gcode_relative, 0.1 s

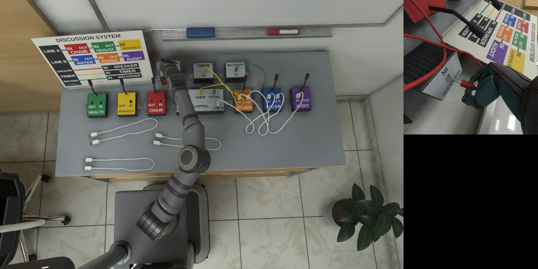R 722 -51 135, 72 -33 -62, 35 93 -9, 3, tips 14 28 90, 16 48 93, 5 38 52. Base. Camera 117 -148 1280, 23 -3 -97, -4 -100 2

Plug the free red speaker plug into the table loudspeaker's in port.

G91 G1 X0.6 Y1.0 Z-0.6 A0.0 B0.0 C0.0 S0.0
